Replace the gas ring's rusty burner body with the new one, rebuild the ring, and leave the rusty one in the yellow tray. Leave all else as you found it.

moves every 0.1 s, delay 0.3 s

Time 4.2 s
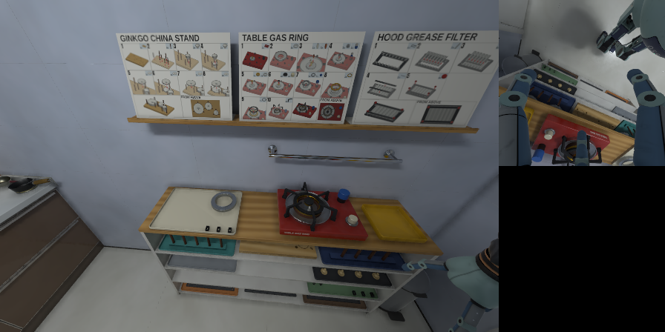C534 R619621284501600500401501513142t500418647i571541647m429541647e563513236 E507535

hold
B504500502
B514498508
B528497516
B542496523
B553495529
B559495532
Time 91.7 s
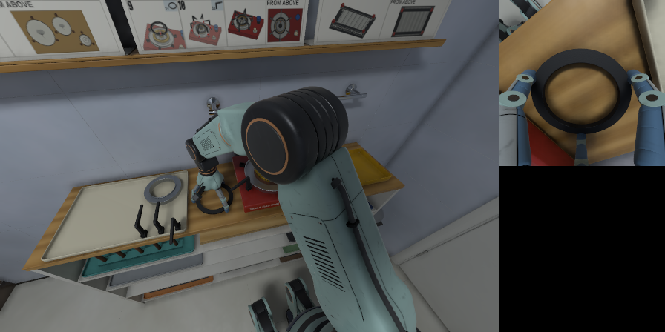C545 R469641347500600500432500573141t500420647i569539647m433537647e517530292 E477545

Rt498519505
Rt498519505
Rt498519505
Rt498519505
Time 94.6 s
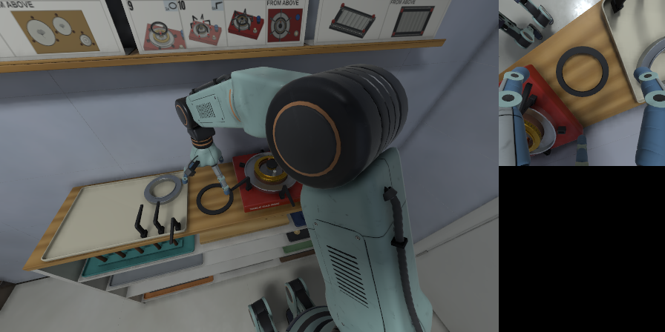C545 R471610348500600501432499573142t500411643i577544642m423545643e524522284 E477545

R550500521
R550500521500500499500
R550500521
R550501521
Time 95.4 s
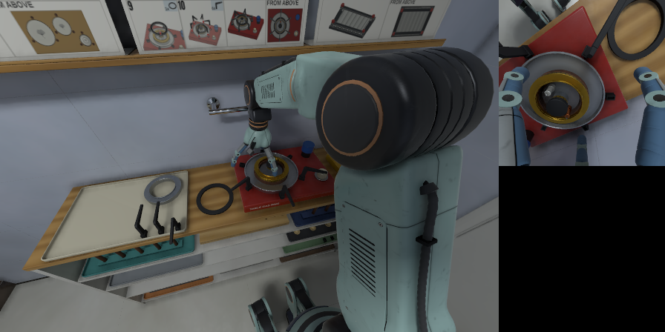C545 R514608365500600500432500573142t500411643i577544642m423545643e537519286 E477545

R510504505
R502502501
hold
hold
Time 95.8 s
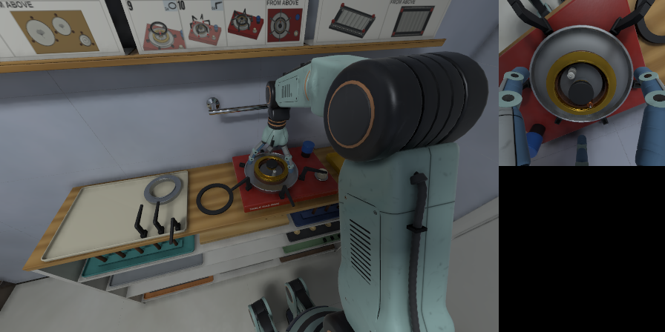C545 R527612371500600500432500573142t500411643i577544642m423545643e540521290 E477545

R500512500
R500523500
R499526500
R499521499t500508504i497499502m505497503
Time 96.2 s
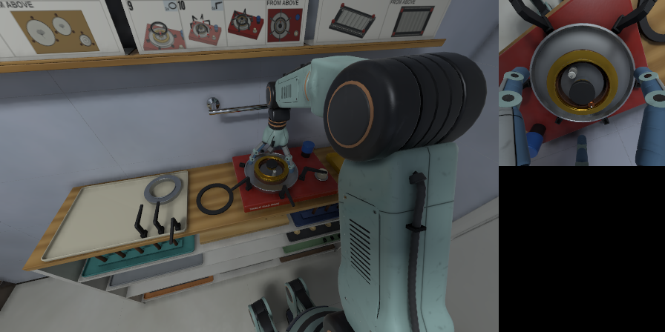C545 R527612371501600500432500573142t500411643i577544642m423545643e541521290 E477545

R500513499
R500506500i497498502m505497503
R500501500501500500500t500501501i497498502m504497502
R500500500i497498502m504498501
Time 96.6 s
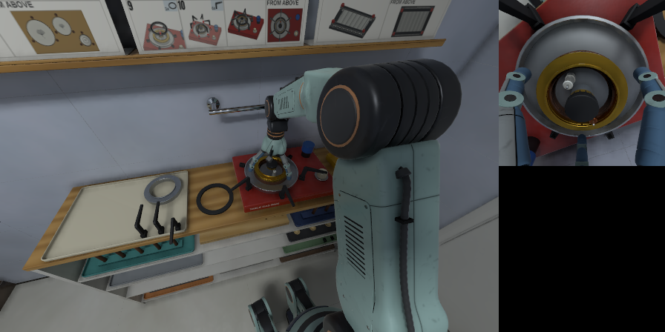C545 R527622371501600500432501573142t500415645i576544643m425543644e540523293 E477545

Rt500501500i497498502m504498501
Rt500504500i497498501m505497500
Rt500504500i497498501m504497500
Rt500504500i495497500m504498500
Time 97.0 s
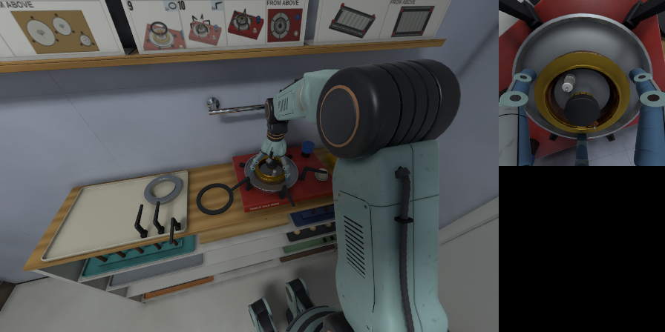C545 R527623371501600501432500573142t500418647i572542646m431540646e540523293 E477545

Rt500504500i495498500m499500500
Rt500502500i500501500
Rt500505502i492495504m511494503
Rt500512503i482489505m521489503
Rt500518504i474484505m527485503
Rm525486503
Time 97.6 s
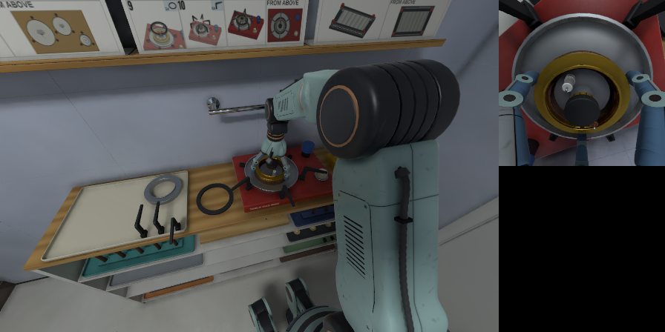C545 R527623371501600501432500573139t500424646i568540646m433538646e540523293 E477545

R500499500
R500496500t500518503
R500490500
R500481500
R499474499
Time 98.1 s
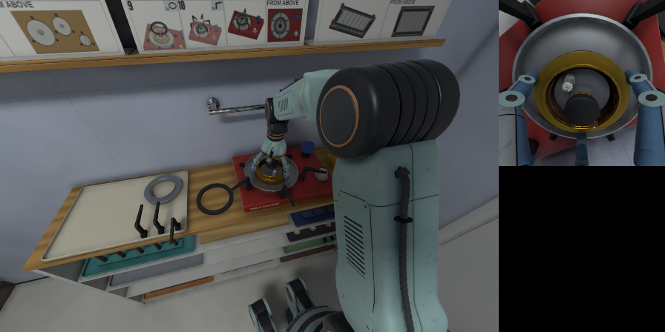C545 R527623371501600500432500573135t500424648i567538647m436536647e540523293 E477545

R492470496
R483471493
R470479487
R459488482
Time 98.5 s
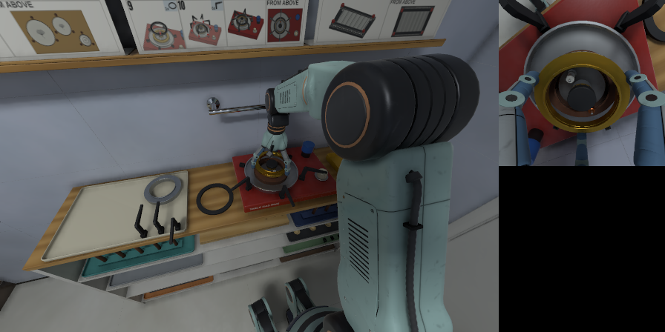C545 R526614370501600501432500573135t500425648i567538647m436537647e540521290 E477545

R453495480
R452497479499499500500
R452499479
R452499480
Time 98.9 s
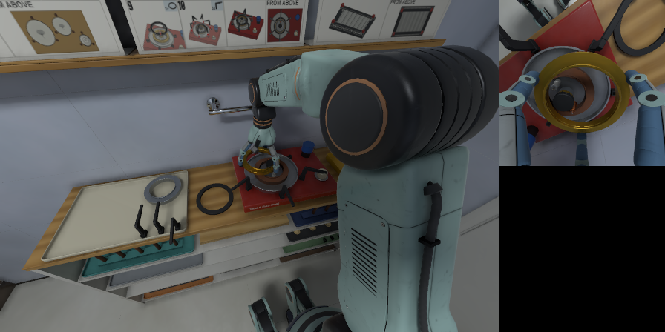C545 R512607364501600501432500573135t500425648i567538647m436537647e538519285 E477545

R452499480
R452500480
R453502480
R456505481
